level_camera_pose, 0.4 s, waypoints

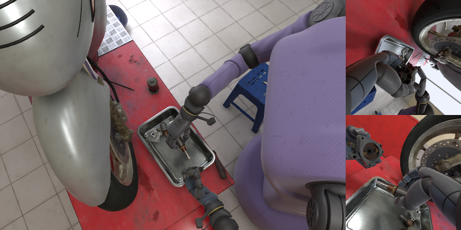R -19 877 295, 0 97 -25, -84 -14 -53, 24, tips 17 18 105, 26 57 106, 7 57 106. L 23 845 176, -26 -40 88, 40 -87 -28, 45, tips 18 -9 105, 26 -70 107, 7 -70 107. Camera 1386, -4 91 42, 100 5 0
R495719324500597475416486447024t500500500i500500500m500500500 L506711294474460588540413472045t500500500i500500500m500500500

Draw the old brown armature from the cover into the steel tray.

R495737325520592465428490432010t502520495i500487495m500493498 L506711294474460588540413472030t500467491i500524493m500514497
